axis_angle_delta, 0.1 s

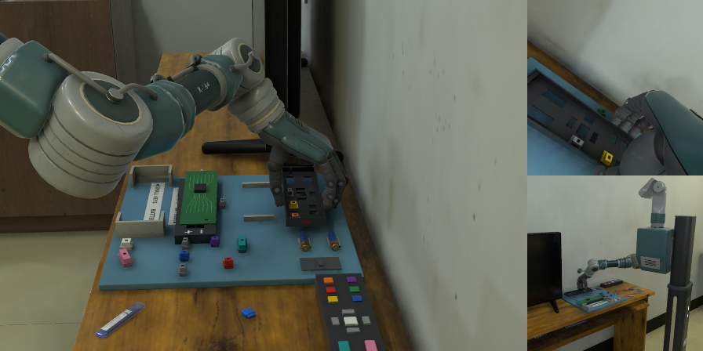R 613 -76 40, -1 0 -100, 97 -26 -1, 52, tips 16 13 125, 21 79 125, 4 80 125, -12 79 122, -28 77 109. Base. Camera 253 -1047 516, 27 88 -39, 95 -30 -1

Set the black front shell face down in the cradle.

position: -0.6 0.5 3.4; rotation: -0.04 -0.10 0.99 5.6; gripper: 3.7; thumb: 0.0 1.2 -0.1; index: 0.0 -0.6 -0.1; middle: 0.0 -0.3 0.0; ring: 0.0 -0.2 0.0; little: 0.0 0.0 0.0
base: 0.0 0.0 0.0
